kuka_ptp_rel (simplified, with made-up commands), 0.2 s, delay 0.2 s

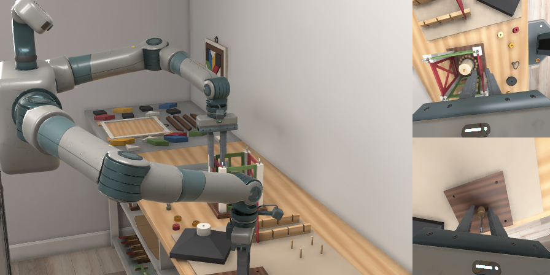R joints 82 70 -100 91 -93 73 -132, 560 -544 36, 0 0 -100, -44 -90 0, 39. L joints 99 11 -105 83 101 -78 -20, 641 -13 165, 0 0 -100, -100 0 0, 26. Torso joints 734. Base. Camera 89 -1940 918, 25 92 -31, 97 -26 -1

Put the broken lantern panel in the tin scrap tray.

R: GRIP(39.9)
L: PTP_REL {A1 0.01, A2 -0.08, A3 0.01, A4 -0.19, A5 0.09, A6 -0.15, A7 -0.12}
L: GRIP(0.0)
